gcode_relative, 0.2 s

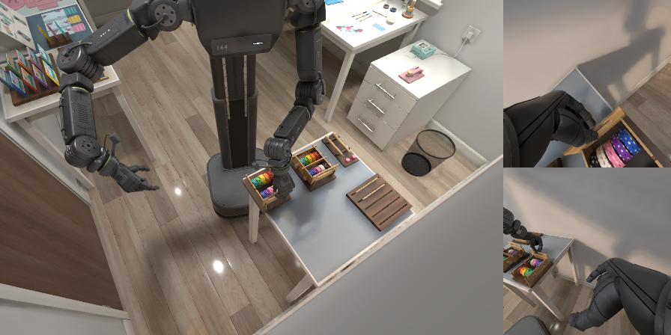R 425 -353 252, -35 53 -77, 92 35 -18, 39, tips 12 4 104, 12 74 105, 5 37 62, -8 34 56, -18 33 50. L 485 53 104, -18 -10 -98, -93 -30 20, 5, tips 12 -26 106, 18 -44 104, 3 -44 103, -8 -34 56, -18 -33 50. Base. Camera 906 -140 986, -53 12 -84, 21 98 1

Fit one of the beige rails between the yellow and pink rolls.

T1 G91 G1 X-0.3 Y-0.3 Z0.0 A0.0 B0.0 C0.0 S39.2
T2 G91 G1 X1.7 Y29.5 Z9.7 A0.6 B-0.6 C0.4 S17.3
T2 M100 (thumb) 0.0 2.1 -0.6
T2 M100 (index) 0.5 -7.2 0.5
T2 M100 (middle) 0.5 -7.8 1.0
